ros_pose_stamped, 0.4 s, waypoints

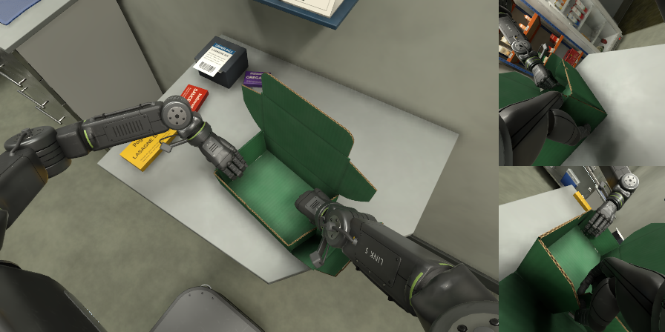R 505 -84 33, 18 -4 -98, 21 98 0, 0, tips 8 25 93, 17 38 90, 6 38 50, -9 36 45, -18 35 43. L 488 153 26, 19 -11 -98, 14 99 -9, 15, tips 16 -39 102, 18 -65 105, 3 -68 105, -11 -66 102, -23 -74 92. Base. Camera 267 -164 751, 32 34 -89, 61 -79 -8
right_pose: {position: {x: 0.5046, y: -0.0840, z: 0.0328}, orientation: {x: 0.106, y: 0.990, z: -0.009, w: 0.092}}
right_gripper: {position: 0.0000}
right_thumb: {thumb_x: 0.0080, thumb_y: 0.0254, thumb_z: 0.0928}
right_index: {index_x: 0.0169, index_y: 0.0378, index_z: 0.0896}
right_middle: {middle_x: 0.0056, middle_y: 0.0383, middle_z: 0.0499}
right_ring: {ring_x: -0.0088, ring_y: 0.0362, ring_z: 0.0450}
right_little: {little_x: -0.0183, little_y: 0.0347, little_z: 0.0427}
left_pose: {position: {x: 0.4879, y: 0.1532, z: 0.0255}, orientation: {x: 0.068, y: 0.992, z: -0.051, w: 0.098}}
left_gripper: {position: 0.0152}
left_thumb: {thumb_x: 0.0157, thumb_y: -0.0389, thumb_z: 0.1016}
left_index: {index_x: 0.0182, index_y: -0.0654, index_z: 0.1053}
left_middle: {middle_x: 0.0034, middle_y: -0.0681, middle_z: 0.1047}
left_ring: {ring_x: -0.0106, ring_y: -0.0663, ring_z: 0.1020}
left_little: {little_x: -0.0235, little_y: -0.0743, little_z: 0.0920}
base: {forward: 0.0000, left: 0.0000, turn_left: 0.000}

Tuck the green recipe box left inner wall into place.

right_pose: {position: {x: 0.5005, y: -0.0822, z: 0.0189}, orientation: {x: 0.103, y: 0.991, z: -0.001, w: 0.079}}
right_thumb: {thumb_x: 0.0154, thumb_y: 0.0393, thumb_z: 0.0852}
right_index: {index_x: 0.0175, index_y: 0.0352, index_z: 0.0868}
right_middle: {middle_x: 0.0055, middle_y: 0.0377, middle_z: 0.0526}
right_ring: {ring_x: -0.0090, ring_y: 0.0360, ring_z: 0.0467}
right_little: {little_x: -0.0178, little_y: 0.0347, little_z: 0.0427}
left_pose: {position: {x: 0.4900, y: 0.1508, z: 0.0080}, orientation: {x: 0.068, y: 0.991, z: -0.050, w: 0.102}}
left_gripper: {position: 0.0021}
left_thumb: {thumb_x: 0.0147, thumb_y: -0.0465, thumb_z: 0.0989}
left_index: {index_x: 0.0172, index_y: -0.0598, index_z: 0.1044}
left_middle: {middle_x: 0.0034, middle_y: -0.0709, middle_z: 0.1050}
left_ring: {ring_x: -0.0106, ring_y: -0.0647, ring_z: 0.1021}
left_little: {little_x: -0.0235, little_y: -0.0752, little_z: 0.0920}
base: {forward: 0.0000, left: 0.0001, turn_left: 0.000}
